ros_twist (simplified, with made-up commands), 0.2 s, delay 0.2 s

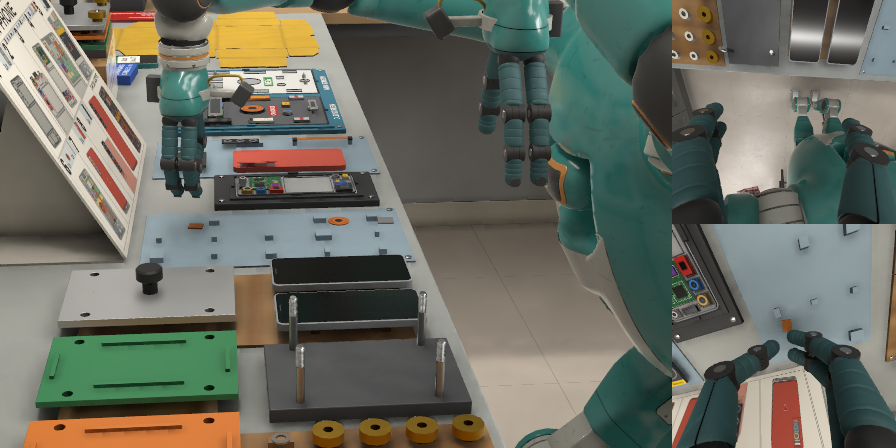R 598 -98 50, 0 0 -100, 24 97 0, 8, tips 0 -14 144, 12 11 146, -12 11 146. L 293 228 200, 0 0 -100, 0 -100 0, 126, tips 0 75 145, 12 -74 147, -12 -74 147. Base. Camera 561 1205 526, -10 -92 -38, -99 11 1

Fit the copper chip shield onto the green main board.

right_twist: {linear: {x: 0.000, y: 0.003, z: -0.022}, angular: {x: 0.00, y: 0.00, z: 0.03}}
right_gripper: {position: 0.012}
right_thumb: {thumb_x: 0.000, thumb_y: 0.000, thumb_z: 0.000}
right_index: {index_x: 0.000, index_y: 0.000, index_z: 0.000}
right_middle: {middle_x: 0.000, middle_y: 0.000, middle_z: 0.000}
left_twist: {linear: {x: 0.000, y: 0.000, z: 0.000}, angular: {x: 0.00, y: 0.00, z: 0.00}}
left_gripper: {position: 0.126}
left_thumb: {thumb_x: 0.000, thumb_y: 0.000, thumb_z: 0.000}
left_index: {index_x: 0.000, index_y: 0.000, index_z: 0.000}
left_middle: {middle_x: 0.000, middle_y: 0.000, middle_z: 0.000}
cmd_vel: {linear: {x: 0.000, y: 0.000}, angular: {z: 0.00}}
